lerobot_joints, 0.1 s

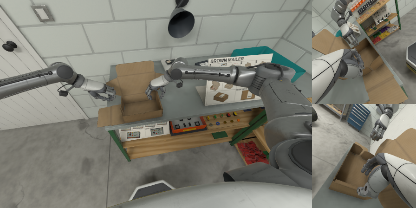R joints 57 55 -67 106 89 -46 -25, 615 -130 889, 1 4 -100, 20 98 4, 45, tips 14 20 134, 25 82 135, 7 81 135, -11 44 71. L joints 67 59 -73 102 108 -50 -44, 619 166 923, 0 0 -100, -2 100 0, 0, tips 26 -84 112, 25 -98 113, 5 -91 120, -14 -85 114. Torso joints 750. Base. Head -13 51. Camera 130 -17 1443, 61 -14 -78, -23 -97 0
{"right_j1.pos": 57.2, "right_j2.pos": 55.0, "right_j3.pos": -66.5, "right_j4.pos": 105.8, "right_j5.pos": 89.4, "right_j6.pos": -46.3, "right_j7.pos": -24.5, "right_grip.pos": 44, "right_thumb_x.pos": 13.6, "right_thumb_y.pos": 20.2, "right_thumb_z.pos": 134.0, "right_index_x.pos": 25.2, "right_index_y.pos": 81.6, "right_index_z.pos": 135.2, "right_middle_x.pos": 7.3, "right_middle_y.pos": 81.4, "right_middle_z.pos": 135.0, "right_ring_x.pos": -11.0, "right_ring_y.pos": 43.6, "right_ring_z.pos": 70.7, "left_j1.pos": 67.3, "left_j2.pos": 59.1, "left_j3.pos": -73.0, "left_j4.pos": 101.9, "left_j5.pos": 108.0, "left_j6.pos": -50.3, "left_j7.pos": -43.6, "left_grip.pos": 0, "left_thumb_x.pos": 26.0, "left_thumb_y.pos": -84.0, "left_thumb_z.pos": 112.0, "left_index_x.pos": 25.1, "left_index_y.pos": -97.6, "left_index_z.pos": 113.2, "left_middle_x.pos": 5.3, "left_middle_y.pos": -90.7, "left_middle_z.pos": 119.8, "left_ring_x.pos": -14.2, "left_ring_y.pos": -85.0, "left_ring_z.pos": 114.2, "t1.pos": 749.9, "forward.pos": 0.0, "left.pos": 0.0, "turn_left.pos": 0.0, "pan.pos": -13.1, "tilt.pos": 51.0}

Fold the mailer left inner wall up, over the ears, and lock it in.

{"right_j1.pos": 57.3, "right_j2.pos": 53.3, "right_j3.pos": -68.8, "right_j4.pos": 108.7, "right_j5.pos": 75.3, "right_j6.pos": -44.9, "right_j7.pos": -5.1, "right_grip.pos": 44, "right_thumb_x.pos": 13.3, "right_thumb_y.pos": 20.1, "right_thumb_z.pos": 134.0, "right_index_x.pos": 25.2, "right_index_y.pos": 82.0, "right_index_z.pos": 135.2, "right_middle_x.pos": 7.3, "right_middle_y.pos": 81.7, "right_middle_z.pos": 135.1, "right_ring_x.pos": -11.0, "right_ring_y.pos": 43.6, "right_ring_z.pos": 71.5, "left_j1.pos": 67.3, "left_j2.pos": 59.1, "left_j3.pos": -73.0, "left_j4.pos": 101.8, "left_j5.pos": 108.0, "left_j6.pos": -50.4, "left_j7.pos": -43.7, "left_grip.pos": 0, "left_thumb_x.pos": 27.0, "left_thumb_y.pos": -86.1, "left_thumb_z.pos": 110.0, "left_index_x.pos": 25.0, "left_index_y.pos": -96.1, "left_index_z.pos": 113.5, "left_middle_x.pos": 5.5, "left_middle_y.pos": -91.3, "left_middle_z.pos": 119.8, "left_ring_x.pos": -14.1, "left_ring_y.pos": -85.1, "left_ring_z.pos": 114.2, "t1.pos": 749.8, "forward.pos": 0.1, "left.pos": 0.0, "turn_left.pos": 0.0, "pan.pos": -13.0, "tilt.pos": 51.0}
